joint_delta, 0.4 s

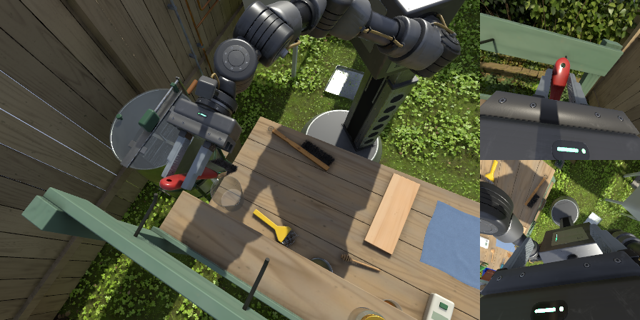R joints 163 -2 -119 59 34 115 -89, 316 12 740, 0 0 -100, 0 -100 0, 110. L joints 123 -16 94 57 29 14 69, 762 501 692, 69 70 -20, 71 -70 0, 30. Torso joints 823. Camera 645 682 1082, 3 -41 -91, -95 26 -15

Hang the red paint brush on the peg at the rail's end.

R500501500502500500500500 L495530515424501544518470
